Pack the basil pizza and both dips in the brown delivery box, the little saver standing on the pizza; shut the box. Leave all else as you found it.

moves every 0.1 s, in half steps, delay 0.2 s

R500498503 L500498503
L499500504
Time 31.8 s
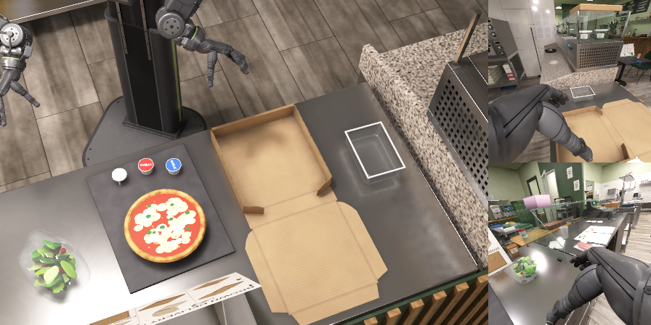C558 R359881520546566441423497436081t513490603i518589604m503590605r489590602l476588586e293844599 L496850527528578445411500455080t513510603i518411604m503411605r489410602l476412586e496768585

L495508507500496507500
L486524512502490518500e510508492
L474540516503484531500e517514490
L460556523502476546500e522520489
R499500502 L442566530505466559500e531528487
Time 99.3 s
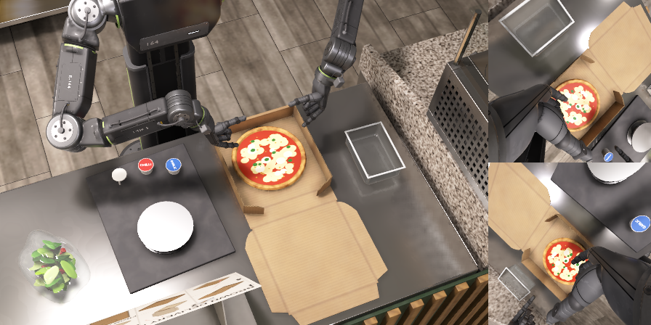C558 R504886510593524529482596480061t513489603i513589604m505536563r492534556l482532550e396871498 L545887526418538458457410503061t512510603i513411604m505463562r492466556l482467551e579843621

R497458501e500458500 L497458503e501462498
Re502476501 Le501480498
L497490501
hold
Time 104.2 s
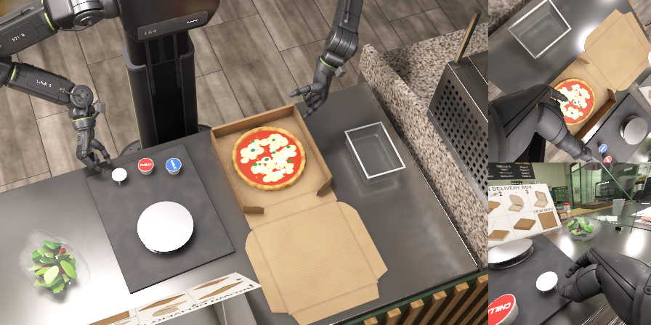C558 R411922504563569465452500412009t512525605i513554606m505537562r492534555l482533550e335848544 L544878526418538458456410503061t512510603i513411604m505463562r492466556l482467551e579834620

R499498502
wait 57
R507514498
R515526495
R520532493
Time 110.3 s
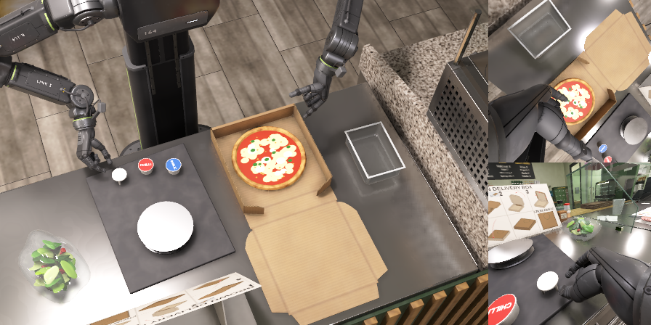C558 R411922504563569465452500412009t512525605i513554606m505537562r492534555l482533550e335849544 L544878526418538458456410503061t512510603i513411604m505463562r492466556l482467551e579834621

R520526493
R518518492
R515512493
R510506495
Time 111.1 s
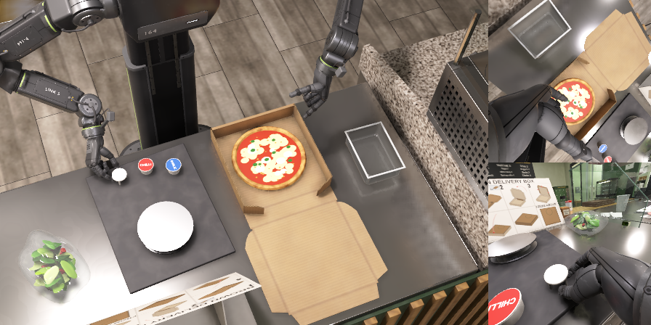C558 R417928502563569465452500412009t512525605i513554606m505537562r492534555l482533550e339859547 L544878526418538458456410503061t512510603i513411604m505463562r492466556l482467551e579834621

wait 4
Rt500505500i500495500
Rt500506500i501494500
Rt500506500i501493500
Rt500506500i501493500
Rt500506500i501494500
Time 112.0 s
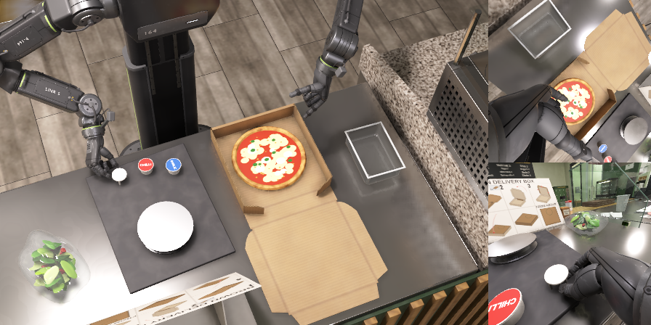C558 R417928502563569465452500412002t513529605i513550606m505537562r492534555l482533550e339859547 L544878526418538458456410503061t512510603i513411604m505463562r492466556l482467551e579834621

Rt500506500i501494499
R499500502t501505498i501494498
Rt501509496i501490496m500500497r500500498l500500498
hold
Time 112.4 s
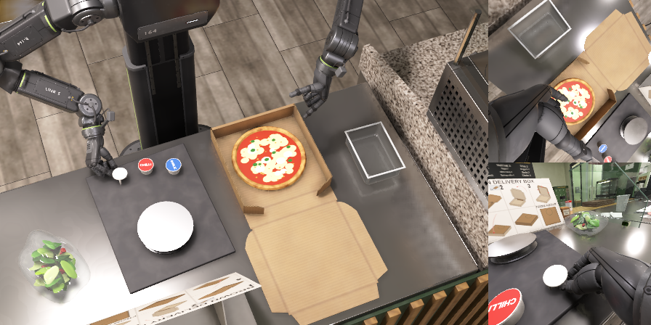C558 R417928502563569465452500412000t512532606i514546606m505537562r492534555l482533550e339859547 L544878526418538458456410503061t512510603i513411604m505463562r492466556l482467551e579834621

Rt501510497i502490497r500500497l501500498
Rt500507498i501493498m500500497l501500498
Rt501507498r500500498
Rr500501498
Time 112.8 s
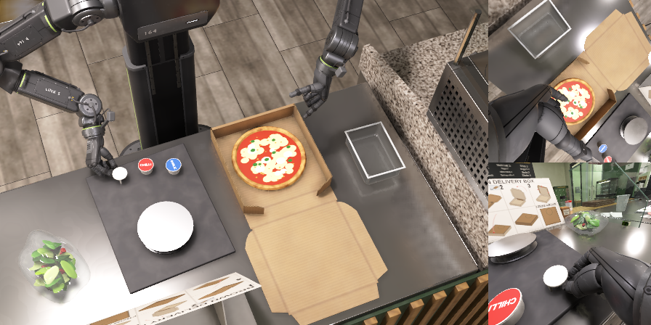C558 R417928502563569465452500412000t512533605i514546606m505537559r492534553l482533548e339859547 L544878526418538458456410503061t512510603i513411604m505463562r492466556l482467551e579834621

hold
hold
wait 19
R503458497
R512420490500498500500
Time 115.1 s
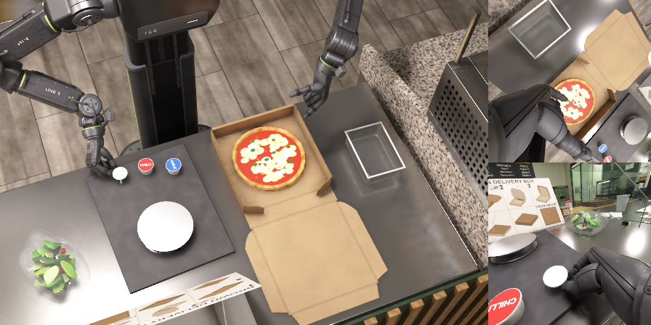C558 R417928502563569465452500412000t512532605i514546606m505537557r492535551l482533546e339859547 L544878526418538458456410503061t512510603i513411604m505463562r492466556l482467551e579834621

R543412488500492500500
R577434488500488500500
R603462492500484500500e539570493
R615478494500482500500t502509497i502491497l500501499e554592493
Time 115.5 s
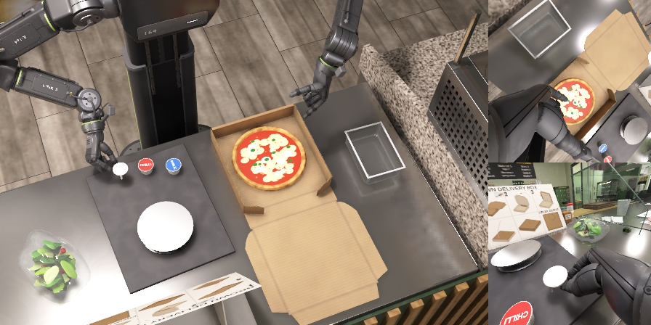C558 R419918500564569466453500412000t512532605i514546606m505537557r492535551l482533546e337854544 L544878526418538458456410503061t512510603i513411604m505463562r492466556l482467551e579834621

R621488496498480499500m500500499r500500499e568596489
R621492501498480499500t502510497i502490497m500500498e580596487
R621492507498482499500i501489496r500501498l500500499e588590486
R621494513501484498500m500501498e595584486
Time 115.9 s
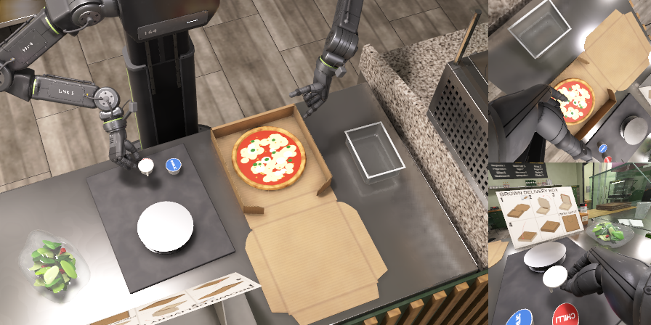C558 R439913499566570473462500407000t513533605i514546606m505537557r492535551l482534546e346869543 L544878526418538458456410503061t512510603i513411604m505463562r492466556l482467551e579834620

R620494522501486498500t502510497l500500499e602576489
R620496528500488500500i502490497e606570491
R620496534500488500500e611564499
R619496536500490500500e614564526
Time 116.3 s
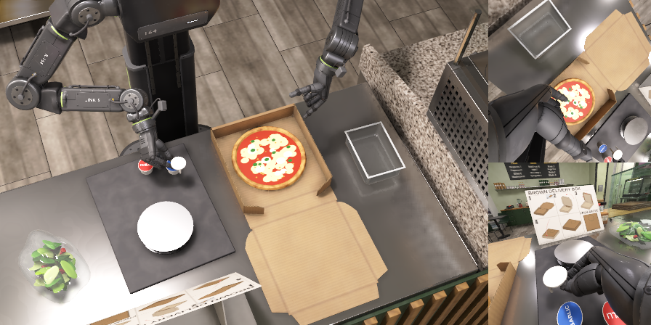C558 R461912500569569479471500404000t513532605i514545606m505538555r492535549l482534545e362884541 L545878526418539458456410503061t512510603i513411604m505463562r492466556l482467551e579834621

R616496537501490498500e620562556
R614498538501490498500e621554575
R614502538500492500500
R614508538500492500500
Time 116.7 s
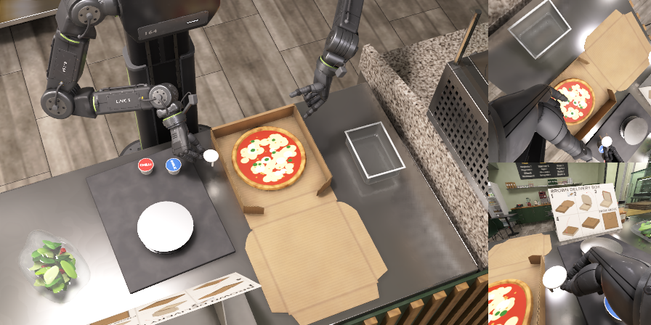C558 R483912506570570484478500403000t513532605i515545606m505538554r492535549l482534544e383896545 L545878526418538458456410503061t512510603i513411604m505463562r492466556l482467551e579834621

R613518536
R609530534
R606540536501498498500e594498512
R597546537e583490489
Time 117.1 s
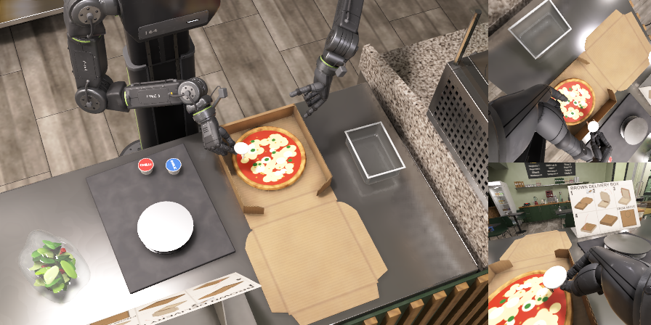C558 R504913513571570487482500402000t513532605i515545606m505538554r492535549l482534544e404901553 L545878526418538458456410503061t512510603i513411604m505463562r492466556l482467551e579834621

R566534525e556488481
hold
hold
R495500502500500500500t503510497i500492497
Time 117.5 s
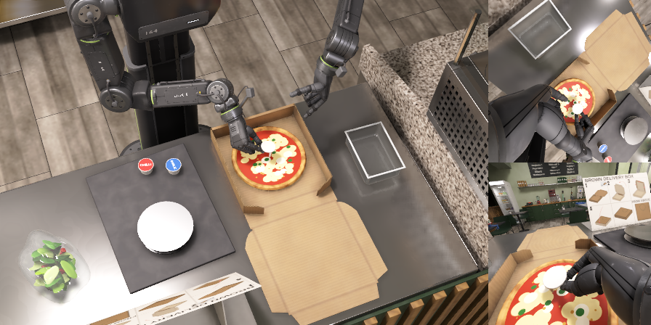C558 R522920519571569488483500401000t513532605i515545606m505538554r492535549l482534544e419900553 L545878526418538458456410503061t512510603i513411604m505463562r492466556l482467551e579834621

Rt503508498i500494498m500499501
Rt502508498r500500501l500500501
Rm500499502
hold
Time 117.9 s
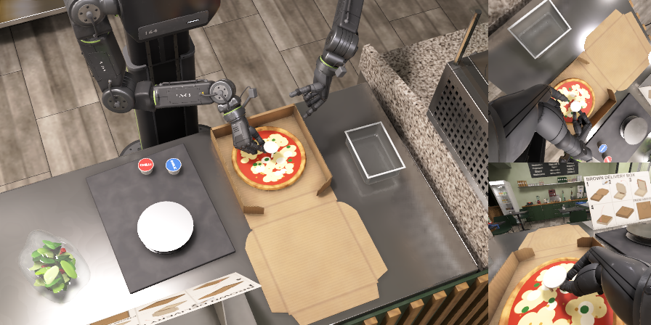C558 R522921519571569488483500401000t513531605i514544606m505538555r492535549l482534544e420900552 L544878526418538458456410503061t512510603i513411604m505463562r492466556l482467551e579834621

hold
hold
hold
hold
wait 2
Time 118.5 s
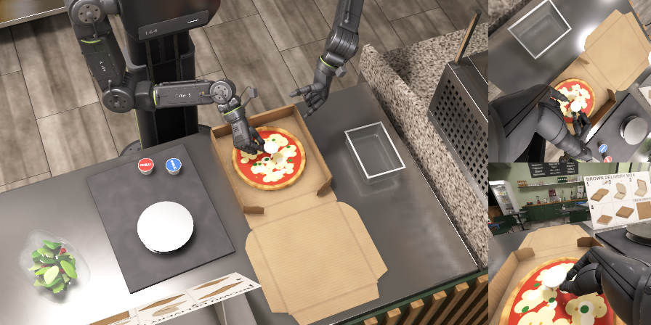C558 R522921519571570488483500401000t513531606i514544606m505537557r492535550l482534545e420900553 L545878526418538458456410503061t512510603i513411604m505463562r492466556l482467551e579834621

hold
hold
Rt501509497i501495499m500500501r500499501
hold
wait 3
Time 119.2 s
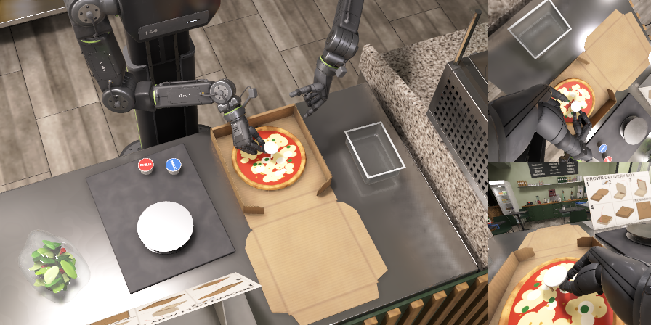C558 R522921519571569488483500401000t513532605i514545606m505537557r492535550l482534545e420900553 L545878526418538458456410503061t512510603i513411604m505463562r492466556l482467551e579834621

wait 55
R497500501
R497510501
R497522501
R497528501
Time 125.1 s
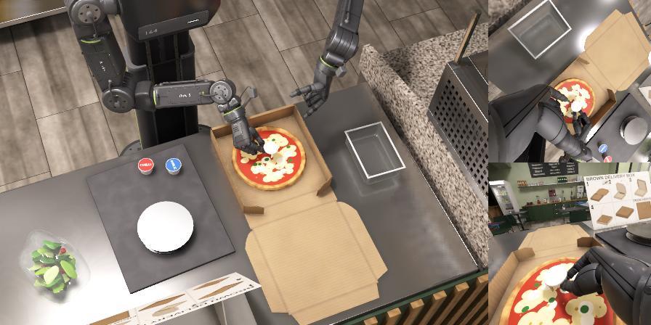C558 R522921519571569488483500401000t513533605i514546606m505537557r492534551l482534545e420900553 L545878526418538458456410503061t512510603i513411604m505463562r492466556l482467551e579834621

R497526501
R497520501
R497514501
R497508501
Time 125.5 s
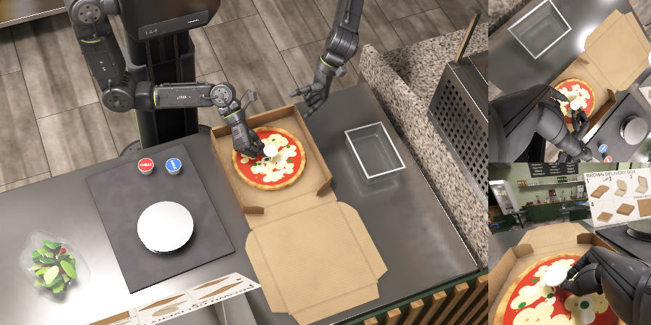C558 R522925519571569488483500401000t513533605i514546606m505537557r492534551l482534545e420900553 L545878526418538458456410503061t512510603i513411604m505463562r492466556l482467551e579834621

hold
hold
hold
hold
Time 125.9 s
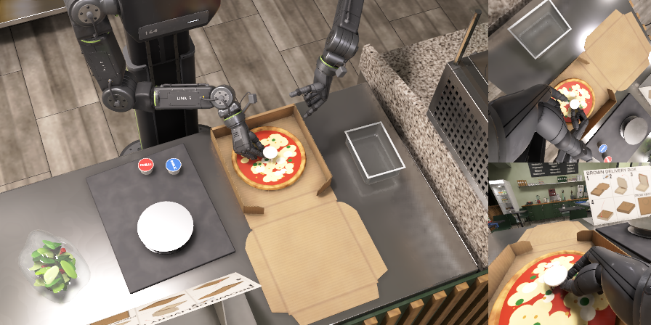C558 R522928519571569488483500401000t513533605i514546606m505537557r492534551l482534545e419900553 L545878526418538458456410503061t512510603i513411604m505463562r492466556l482467551e579834621

hold
R498498499
R496498499
hold
hold
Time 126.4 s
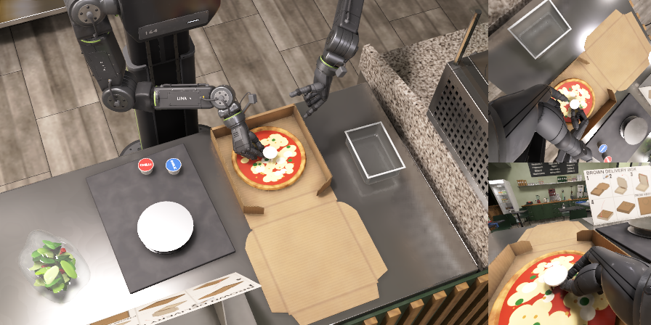C558 R522928519571569488483500401000t513533605i514546606m505537557r492534551l482534545e419900553 L545878526418538458456410503061t512510603i513411604m505463562r492466556l482467551e579834621

hold
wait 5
Rt500504499i500496499
Rt500501500i500499500
Rt500499500i500501500
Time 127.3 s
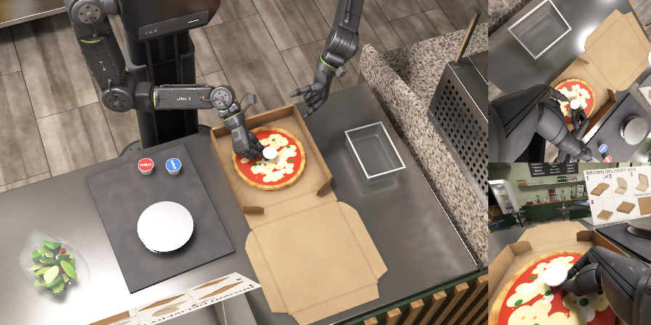C558 R522928519571569488483500401000t513533605i514546606m505537557r492534551l482534545e419900553 L545878526418538458456410503061t512510603i513411604m505463562r492466556l482467551e579834621

Rt500499500i500502500
Rt500498500i500502500
Rt500498499i499504500
Rt500493499i499511499m500500502r500500502l500500501
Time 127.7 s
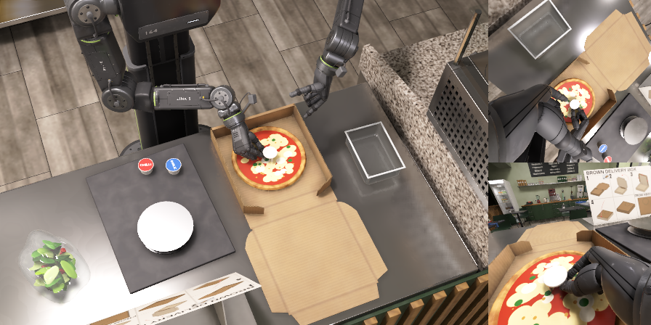C558 R522928519571569488483500401000t513531605i514546606m505537557r492534551l482534545e419900553 L545878526418538458456410503061t512510603i513411604m505463562r492466556l482467551e579834621

Rt500491499i498515498m500500503
Rt500494500i499509498m500500504r500500503l500500501
Rt500499500i500503499m500500502l500500501
Ri500498500m500500502l500500501
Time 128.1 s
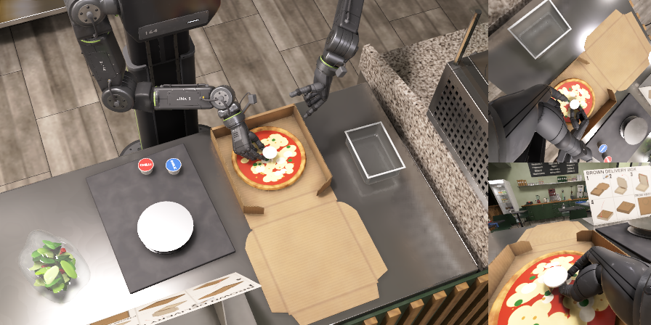C558 R522928519571570488483500401007t513525604i513553606m505537559r492534552l482534546e419900553 L545878526418538458456410503061t512510603i513411604m505463562r492466556l482467551e579834621

Ri500497501r500500502l500500501
Rl500500501
Rl501499503
hold
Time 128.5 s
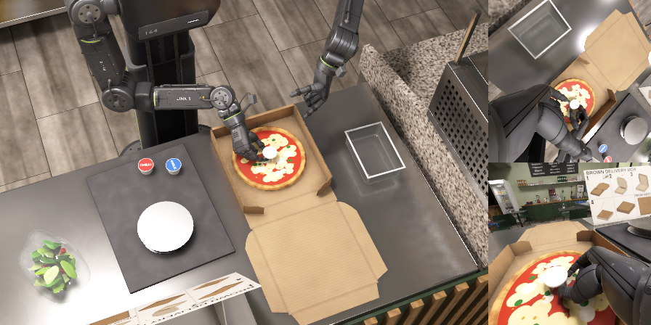C558 R522928519571570488483500401010t513524604i513556605m505536562r492534555l481534547e419900553 L545878526418538458456410503061t512510603i513411604m505463562r492466556l482467551e579834621

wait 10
R496496500
R486488503
R473476505
R467452507e474504495
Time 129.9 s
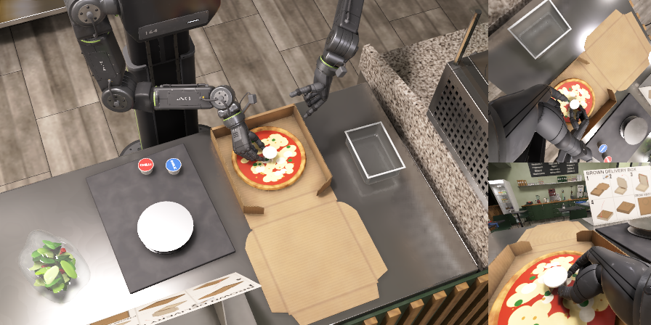C558 R522927519571569488483500401009t513524604i513555606m505536562r492534555l482533550e419900553 L545878526418538458456410503061t512510603i513411604m505463562r492466556l482467551e579834621

R470430506e480502490
R479406505e496500494
R488394504e515500516
R495420502e519502522
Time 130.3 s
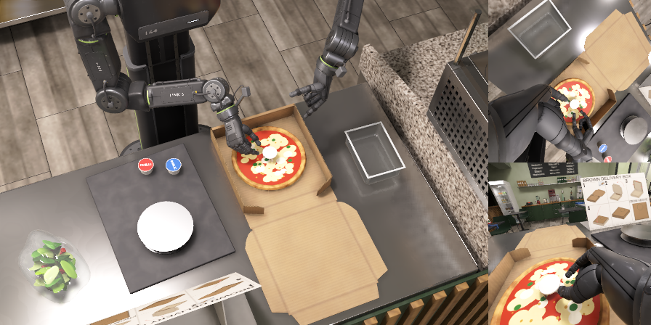C558 R517918519571569488483500401009t513524604i513555606m505536562r492534555l482533550e415901553 L545878526418538458456410503061t512510603i513411604m505463562r492466556l482467551e579834621

Re513502518
hold
R497496501
hold
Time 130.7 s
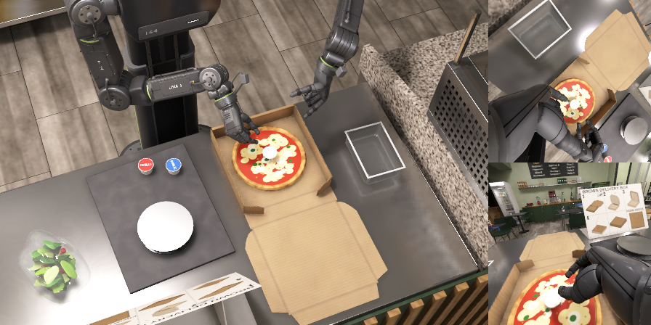C558 R516906520571570488483500401009t513524604i513555606m505536562r492534555l482533550e417901555 L545878526418538458457410503061t512510603i513411604m505463562r492466556l482467551e579834621

hold
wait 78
L496498500
R494498500 L494498500 B500501500
R492498499 L490498498 B500503500
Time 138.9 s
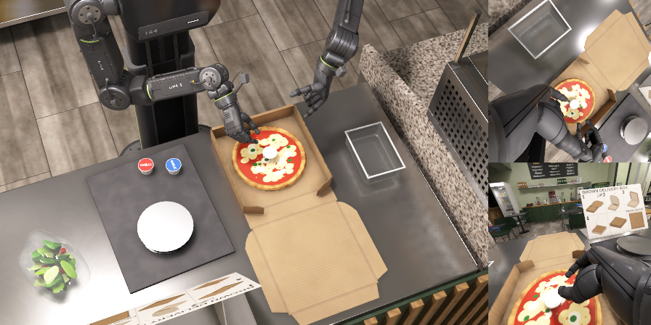C558 R516906520571570488483500401009t513524604i513555606m505536562r492534555l482533550e417901555 L545878526418538458456410503061t512510603i513411604m505463562r492466556l482467551e579834621

R489498496 L488500498 B500505500
R487500495 L487500495 B499506500
R483500494 L483498494 B499507500
R479498494 L479498494 B499508500
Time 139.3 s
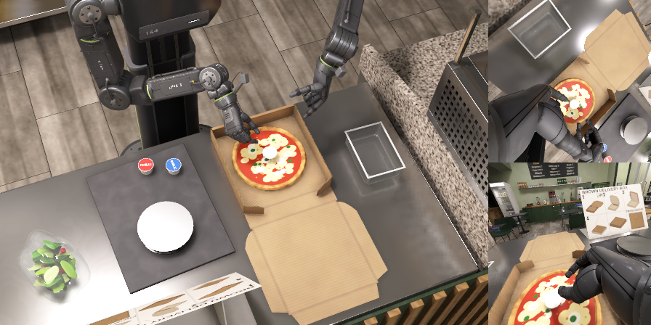C558 R516906520571569488483500401009t513524604i513555606m505536562r492534555l482533550e418901556 L545878526418538458456410503061t512510603i513411604m505463562r492466556l482467551e580835620

R476498491 L476498491 B499510501
R474500490 L472500489 B499511501
R473500488 L473498488 B499512500
R469500486 L469498486 B499513500
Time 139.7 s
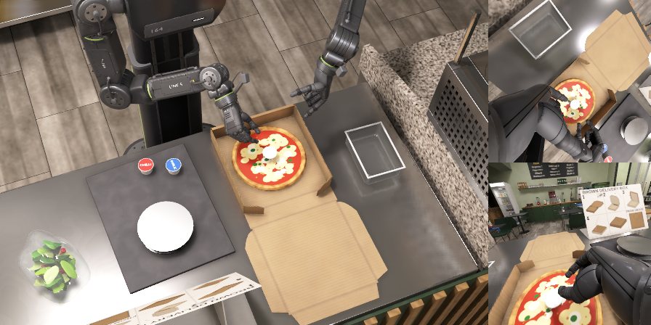C558 R516906520571569488483500401009t513524604i513555606m505536562r492534555l482533550e418901557 L545878526418538458456410503061t512510603i513411604m505463562r492466556l482467551e583839621

R467498485 L467498485 B499514500
R464498487 L464498487 B499514500
R465498485e467498485 L463498486 B498515500
R461500483 L461498483 B498516501
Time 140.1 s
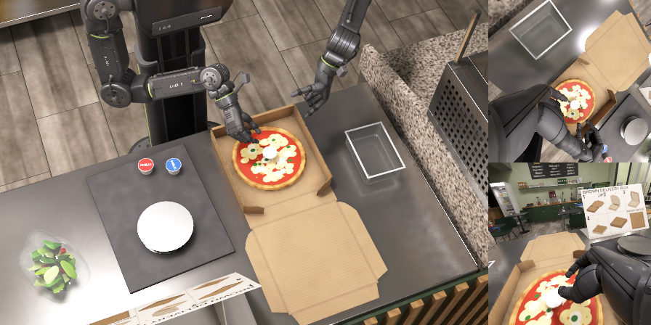C558 R517906520571569488483500401009t513524604i513555606m505536562r492534555l482533550e418901559 L545878526418538458456410503061t512510603i513411604m505463562r492466556l482467551e587845619

R461500483 L461498483 B499516501
R461498483 L461500483 B499516500
R461500483 L460498483 B498516500
R461498483 L460498483 B498516501
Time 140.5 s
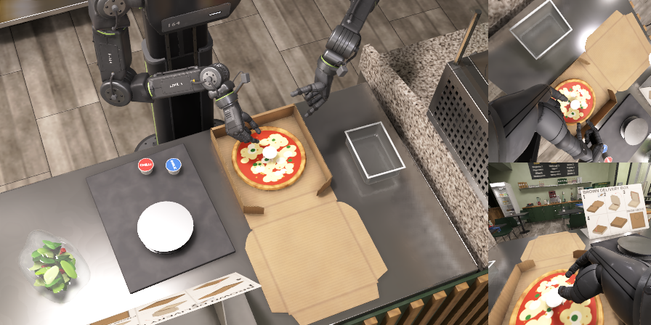C558 R517906520571569488484500401009t513524604i513555606m505536562r492534555l482533550e418901559 L545878526418538458457410503061t512510603i513411604m505463562r492466556l482467551e592851617

R461498485 L461498485 B499516501
R461498483e464492487 L461498485500502500500 B499516500
R462500481e464492486 L461500483 B498516500
R463500484e466492489 L463498484 B498515500
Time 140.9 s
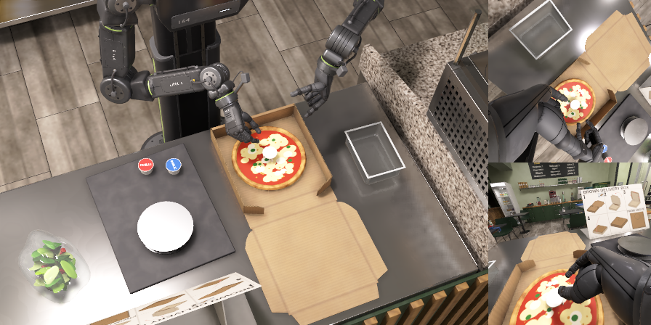C558 R517906520571569488484500401009t513524604i513555606m505536562r492534555l482533550e419900562 L545878526418538458457410503061t512510603i513411604m505463562r492466556l482467551e597856615

R464500486e467492492 L464498486 B499514500
R466498487e469492492 L464498486 B499514501
R469498486e471490493 L467498485 B499513501
R471500487e472492494 L473498487 B499512500
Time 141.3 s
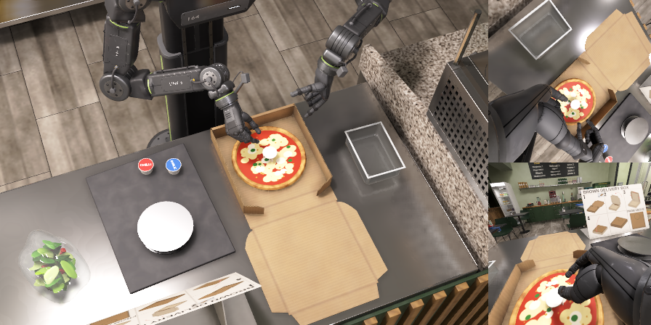C558 R517906520571569488484500401009t513524604i513555606m505536562r492534555l482533550e418899563 L545878526418538459457410503061t512510603i513411604m505463562r492466556l482467551e601860611

R474500490e476492495 L474498490 B499511500
R476500491e479492494 L474500490 B499509500
R479498494e481492495 L478498491 B499508500
R479498492 L479498492 B499507500
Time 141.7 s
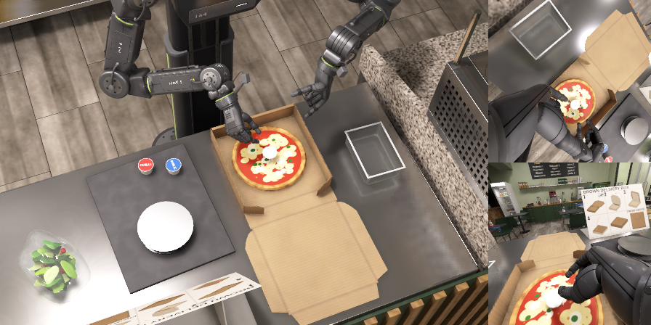C558 R517906520571569489484500401009t513524604i513555606m505536562r492534555l482533550e418897564 L545878526418538458457410503061t512510603i513411604m505463562r492466556l482467551e604863609

R485498494 L484498496 B500505500
R489500496 L488500498 B500504500
R491500496
hold
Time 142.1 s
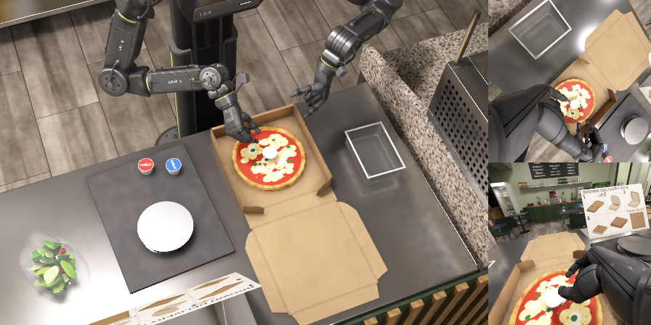C558 R517906520571569488484500401009t513524604i513555606m505536562r492534555l482533550e418896564 L545878526418538458457410503061t512510603i513411604m505463562r492466556l482467551e605864607

hold
L496498500
L497498501
hold
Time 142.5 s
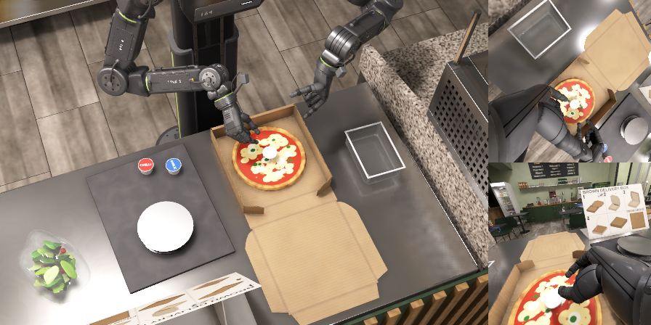C558 R516906520571569488484500401009t513524604i513555606m505536562r492534555l482533550e417896565 L545878526418538458457410503061t512510603i513411604m505463562r492466556l482467551e605864607

hold
hold
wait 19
R497498486505506498500t500497500i500503500 L492502488494510489500t500489502i499505502e499494480
R495496468511512498500 L485506477487520478500t500483502i499511502e498488465
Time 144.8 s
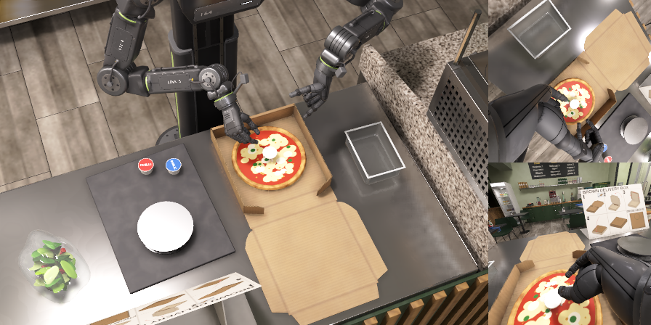C558 R516906520571569488484500401009t513524604i513555606m505536562r492534555l482533550e417896565 L545878526418538458457410503061t512510603i513411604m505463562r492466556l482467551e605864607

R494494455517516496500 L480508469483526472500t500484501i499511501e499480452
R493496452519516496500 L479508466484528470500t500488500i500511500e500476451
R493494452519516496500 L479506466484528470500t500489500i500510500e500472451
R492494454517516496500 L481506467482528469500t500487500i500512500e497470452
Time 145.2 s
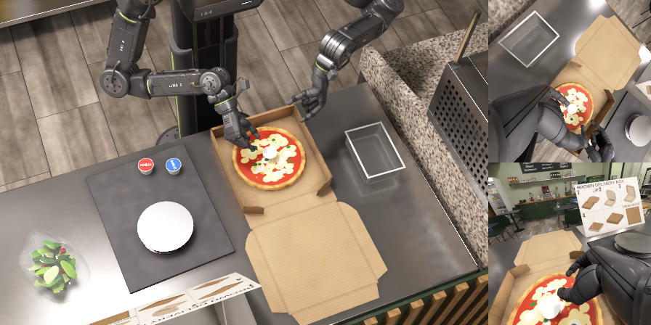C558 R516906514571569489477508403013t513521604i513557606m505537562r492534555l482533550e419896563 L542879522418546465447417515039t512495605i512422606m505463562r492466556l482467551e605863602

R492494454516516498500 L478506468482528469500t500488500i500512500e496470454
R492494454516516498500 L478508468482528469500i500511500e494468453
R494494453519516496500 L478508468482528469500t500498500i500506500e493466452
R494494453519518496500 L479508466482528469500t500499500i500505500e492468454
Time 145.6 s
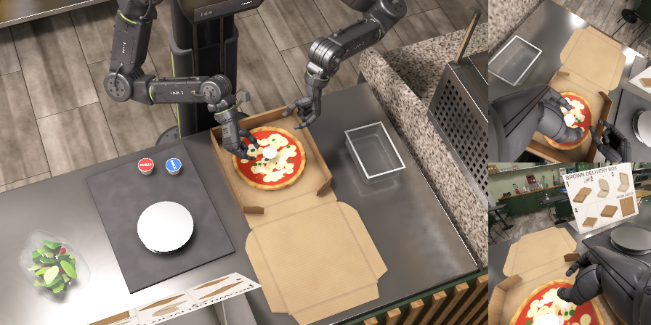C558 R515905505572569489468518407014t513521604i513558606m505537562r492534555l482533550e423896559 L539881516422557473437430534019t512481605i512436605m505463562r492466556l482467551e605858593

R494494453517518496500e524492466 L481508467482528469500t501490498i501511498m500500499r500500499l500500499e491466456
R496494454517516496500e493462424 L478508468482528469500t500499500i500503500m500500501e489466455
R494494453517516496500e472436395 L478508468482526469500t500501500m500500501e487464456
R489496451518516498500e473432398 L476508467482528469500m500500501e485466456
